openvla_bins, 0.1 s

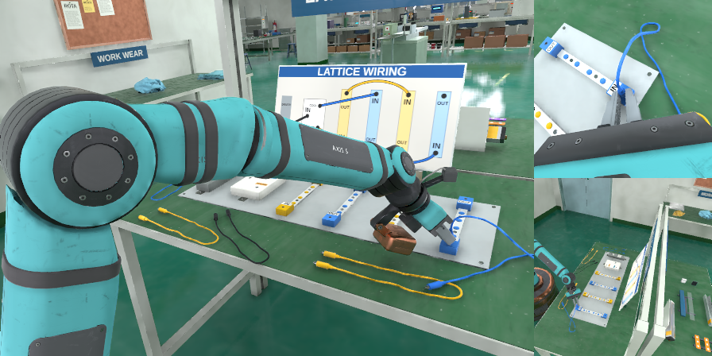R 383 124 819, 69 61 39, 20 36 -91, 11. Camera 503, -9 -92 -39

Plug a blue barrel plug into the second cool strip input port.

128 128 128 128 128 128 0
